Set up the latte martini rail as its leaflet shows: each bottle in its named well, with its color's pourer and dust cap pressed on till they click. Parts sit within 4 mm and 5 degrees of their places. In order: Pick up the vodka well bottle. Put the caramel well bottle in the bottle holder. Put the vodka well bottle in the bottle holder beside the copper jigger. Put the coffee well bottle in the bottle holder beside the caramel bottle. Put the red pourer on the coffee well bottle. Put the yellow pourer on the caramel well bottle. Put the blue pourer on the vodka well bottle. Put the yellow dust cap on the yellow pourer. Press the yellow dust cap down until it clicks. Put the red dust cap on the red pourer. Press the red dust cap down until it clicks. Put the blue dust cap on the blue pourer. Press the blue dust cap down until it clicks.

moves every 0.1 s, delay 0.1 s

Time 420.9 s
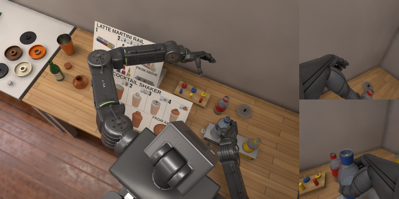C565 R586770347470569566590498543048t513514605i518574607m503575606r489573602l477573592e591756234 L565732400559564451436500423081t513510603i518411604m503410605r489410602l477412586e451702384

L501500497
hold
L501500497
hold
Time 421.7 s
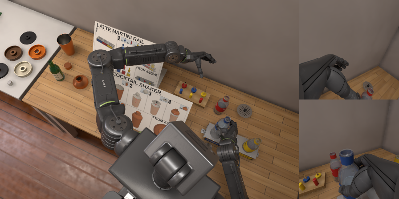C565 R585771346470569566590498543048t513514605i518574607m503575606r489573602l477573592e591756234 L565732399559564451436500423081t513510603i518411604m503410605r489410602l477412586e451702384

R495513493
R496513495
R498513496
R499513497
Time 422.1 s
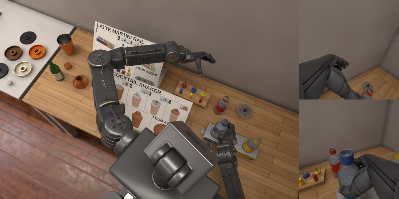C565 R584775345470570565590499543048t513514605i518574607m503575606r489573602l477573592e589756232 L565732399559564451436500423081t513510603i518411604m503410605r489410602l477412586e451702384

R500511498
R500508499
hold
hold
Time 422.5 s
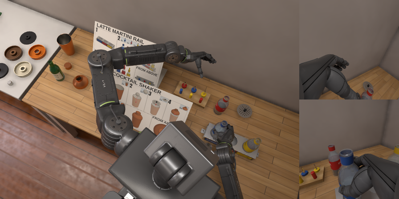C565 R584779345470570565590499543048t513514605i518574607m503575606r489573602l477573592e587757231 L565732399559564451436500423081t513510603i518411604m503410605r489410602l477412586e451702384

hold
R500499498
hold
R500500498
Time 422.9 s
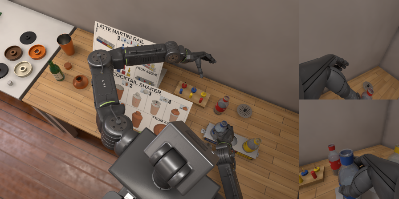C565 R584779345470570565590499543048t513514605i518574607m503575606r489573602l477573592e587757231 L565732399559564451436500423081t513510603i518411604m503410605r489410602l477412586e451702384

R500505498
R500511498
R500515499
R500515499e498501501
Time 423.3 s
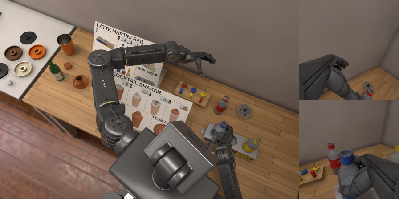C565 R584781345470570565590499543048t513514605i518574607m503575606r489573602l477573592e587757231 L565732399559564451436500423081t513510603i518411604m503410605r489410602l477412586e451702384

R500513499e499501501
R500510498e499501501
R500506498e499501501
R500503498t500521495i500496500m501487498r500497500l499501499e499500501
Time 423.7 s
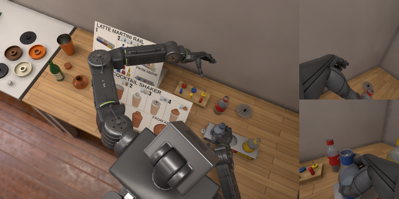C565 R584786345470570565590499543048t513514605i518574607m503575606r489573602l477573592e586758231 L565732399559564451436500423081t513510603i518411604m503410605r489410602l477412586e451702384

Rt500507499i500499500m500495500r500499500l499500500e500500502
R500501499t500499500i500501500m500501500r500501500l500501500
Rt500499500i500501500m500501500r500501500l501501500
Rt500499500i500502501m500502500r500502500l501502499
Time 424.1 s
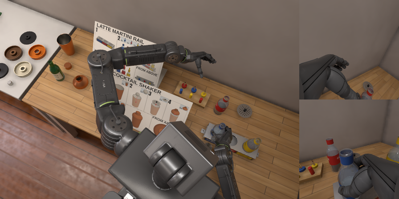C565 R584786344470570565590499543051t514512605i518575607m503576606r489574602l477574592e585758230 L565732399559564451436500423081t513510603i518411604m503410605r489410602l477412586e451702384

Rt499498500m500502500r500503500l500502499
Rt499494500i500504500m500505500r500506500l500505498
Rt499485499i500508498m500507500r500507500
Rt499486500i499511497m500504500r500504500
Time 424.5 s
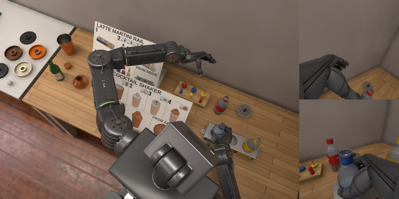C565 R584786345470570565590499543059t513508605i518580607m503580606r489579602l478575591e585758230 L565732399559564451436500423081t513510603i518411604m503410605r489410602l477412586e451702384

Rt500492500i499510497m500500499r500501500l499504498
Rt500499500i500504499m500497500
Rm500498500l499503499
Ri500497501
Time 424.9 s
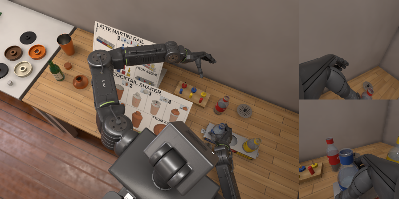C565 R584787345470570565590499543075t513497605i517590604m503581605r489581602l478578591e585758230 L565732399559564451436500423081t513510603i518411604m503410605r489410602l477412586e451702384

Ri500497501l499503499
Ri500497501
Ri500497500
Ri500499500
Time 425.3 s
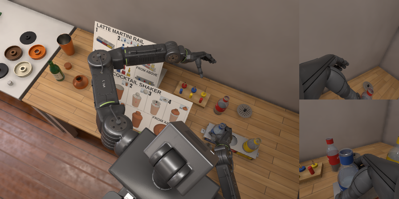C565 R584786345470570565590499543071t513498604i517585606m503580605r489581602l477581590e585758230 L565732399559564451436500423081t513510603i518411604m503410605r489410602l477412586e451702384

R500499498i500497500
R503496492i500501499
R506492484i501503498
R511486473i501505497
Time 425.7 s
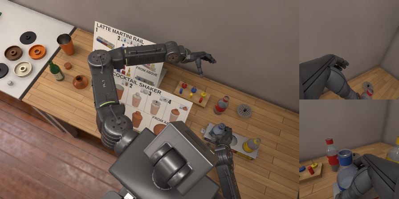C565 R584786344470570565590499543069t513498604i517579607m503580605r489581602l476581589e586758230 L565732399559564451436500423081t513510603i518411604m503410605r489410602l477412586e451702384

R515481466t500498500i500504497m500502500r500502500l500502499
R518473466i500502499e524476469
R521465472500499500500
R522454487500498500500i500499501
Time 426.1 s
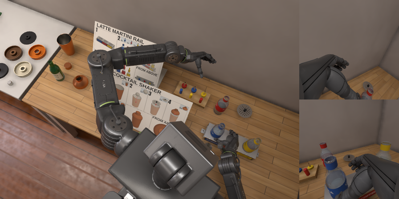C565 R589780334470570565590499543073t512497604i518584605m503582605r489583602l477581589e590753221 L565732399559564451436501423081t513510603i518411604m503410605r489410602l477412586e451702384

R524447503501496501500
R527448521501493501500i500499500
R531457533502491502500
R533479544502488502500e533482539
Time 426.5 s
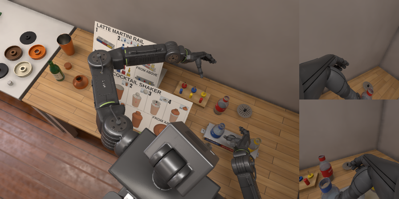C565 R597765336467569564588499547073t513496604i518582606m503582605r489583602l477582589e601745221 L565732399559564451436500423081t513510603i518411604m503410605r489410602l477412586e451702384

R533502550503487502500e526487543
R528522553503486502500
R522533553503487502500
R514538549503489502500
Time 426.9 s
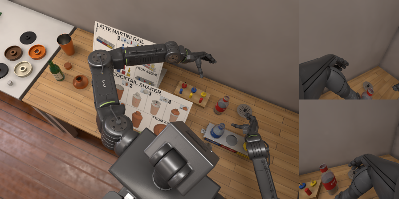C565 R606765351456567560581500559073t513496604i518582606m503582605r489583602l477582589e610741233 L566732399559564451436500423081t513510603i518411604m503410605r489410602l477412586e451702384

R507539543502492501500
R501534533502494500500
R498527524501496500500
R498517514
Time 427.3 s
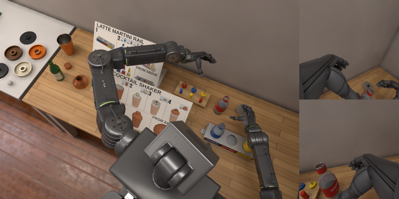C565 R608776365449564557575500566073t513496604i518582606m503582605r489583602l477582589e610741248 L565732399559564451436500423081t513510603i518411604m503410605r489410602l477412586e451702384

hold
hold
hold
R499500499
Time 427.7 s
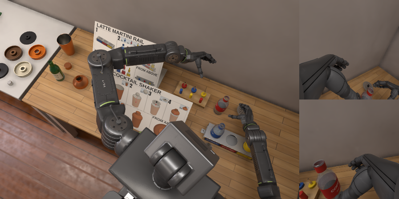C565 R608780367448564556574500567073t513496604i518582606m503582605r489583602l477582589e609741252 L565732399559564451436500423081t513510603i518411604m503410605r489410602l477412586e451702384

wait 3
R495502503
R490505508
R483508514
R479510518
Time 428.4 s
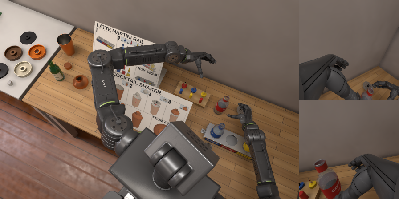C565 R607780368448564556574500567073t513496604i518582606m503582605r489583602l477582589e608742253 L565732399559564451436500423081t513510603i518411604m503410605r489410602l477412586e451702384

R479511519
R481511518
R483509516
R484508515
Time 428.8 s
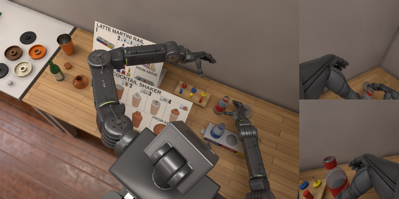C565 R600784374448564556574500567073t513496604i518582606m503582605r489583602l477582589e603746259 L565732399559564451436500423081t513510603i518411604m503410605r489410602l477412586e451702384

R486508513
R488507512
R491505508
hold
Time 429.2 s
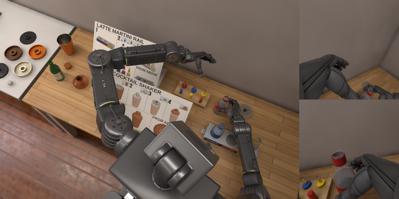C565 R596787379448564556574500567073t513496604i518582606m503582605r489583602l477582589e599748264 L565732399559564451436500423081t513510603i518411604m503410605r489410602l477412586e451702384

hold
hold
hold
Rt500503500i500498500m500498500r500498500l500497501
Rt500505500i500496500m500495500r500496500l500495502
